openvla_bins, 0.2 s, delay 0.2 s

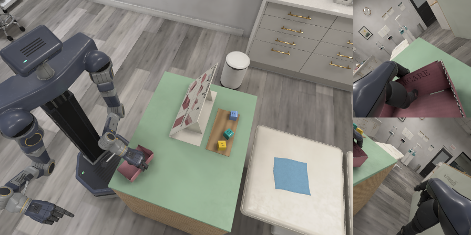R -495 415 981, 39 56 73, 88 -1 -47, 72, tips 15 -12 123, 15 106 124, 6 43 74, -10 40 66, -22 39 59. L -185 268 1196, 29 60 74, -87 -15 46, 4, tips 15 -39 122, 22 -57 124, 6 -60 124, -10 -42 56, -22 -42 51. Base. Camera 1209, 2 -52 -86

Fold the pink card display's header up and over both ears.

128 128 128 128 128 128 190 128 128 128 128 128 128 128 128 128 128 128 128 128 128 128 128 128 128 128 128 128 0 128 128 128 128 128 128 128 128 128 128 127 128 128 128 128 128 128 128
